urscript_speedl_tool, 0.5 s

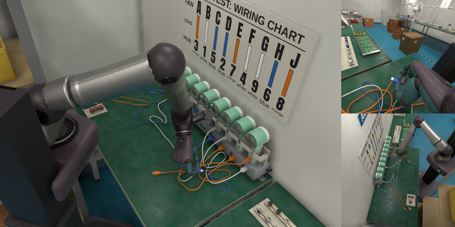R 104 839 649, 42 88 -22, -37 -5 -93, 2, tips 17 34 106, 18 57 107, 7 45 63, -10 43 56, -22 42 51. Base. Camera 901, 1 66 75, 100 -1 0

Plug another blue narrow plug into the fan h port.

speedl(in_tool([0.057, -0.061, 0.015, 0.45, 0.11, -0.91]), a=5)
rq_move(255)
set_thumb([0.002, 0.014, -0.008])
set_index([0.004, -0.012, -0.008])
set_middle([0.000, 0.000, 0.000])
set_ring([0.000, 0.000, 0.000])
set_little([0.000, 0.000, 0.000])
set_base([0.000, 0.000, 0.000])
